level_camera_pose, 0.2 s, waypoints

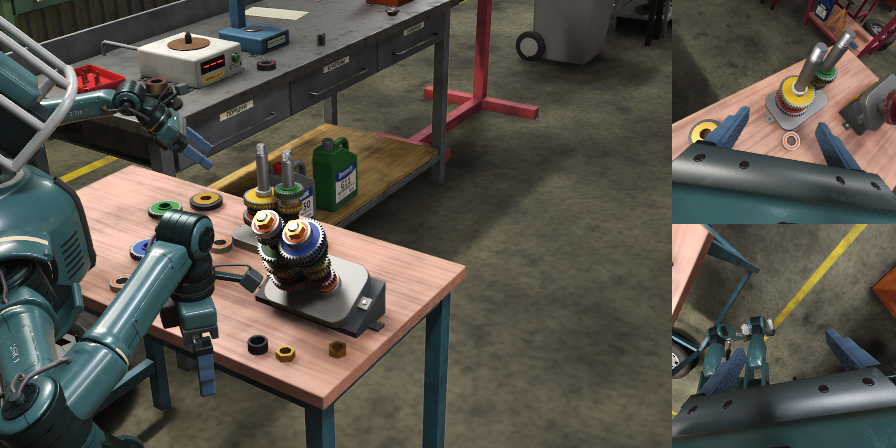R -214 761 1033, -1 100 0, 32 0 -95, 110. L -308 775 1825, 71 70 11, 16 -1 -99, 92. Base. Camera 985, -1 46 89, 100 2 0
R446690508499600500532500405110 L423694706571570511516499401092 B500500500

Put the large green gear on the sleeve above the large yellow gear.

R446690508500600500532500405110 L408704721571570490486500401092
